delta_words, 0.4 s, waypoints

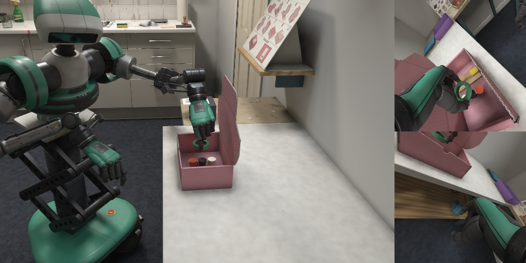R -257 605 896, 8 100 -4, 91 -9 -41, 32, tips 15 15 125, 15 79 125, 7 44 74, -10 40 66, -21 39 59. L 14 525 1006, 12 99 3, -11 -2 99, 32, tips 15 -15 124, 15 -78 125, 6 -45 63, -10 -42 56, -22 -42 51. Base. Camera 1415, 0 43 90, 100 -1 0

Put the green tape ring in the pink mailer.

R away 1 open 1t500499500i500500500m500500500r500500500l500500500 L right 3 down 48 near 3 tipnear 1 close 14t500496500i500505500m500500500r500499500l501501501 B500500500
